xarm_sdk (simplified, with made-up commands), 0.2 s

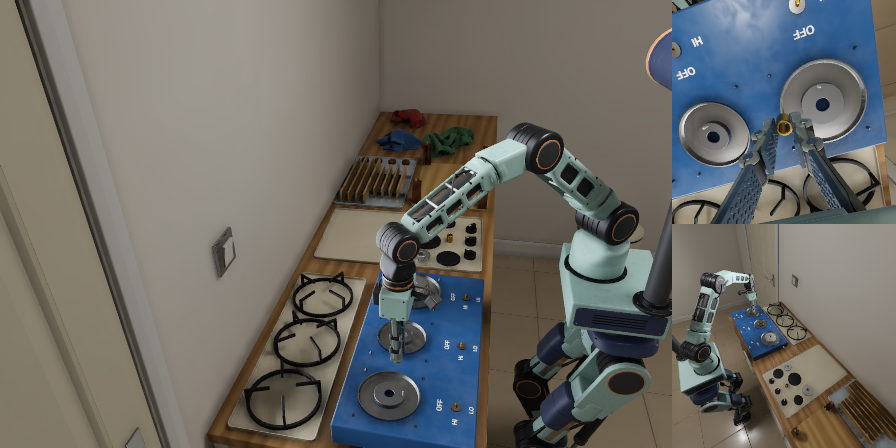R 481 389 1008, -1 0 -100, 4 100 0, 19. Base. Camera 339 1294 1886, 24 -82 -51, -97 -25 -5
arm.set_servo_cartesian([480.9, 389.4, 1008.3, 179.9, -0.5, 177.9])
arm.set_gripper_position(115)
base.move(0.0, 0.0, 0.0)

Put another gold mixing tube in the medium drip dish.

arm.set_servo_cartesian([486.6, 430.2, 987.3, 179.3, -0.1, 179.4])
arm.set_gripper_position(0)
base.move(0.0, -0.1, 0.0)
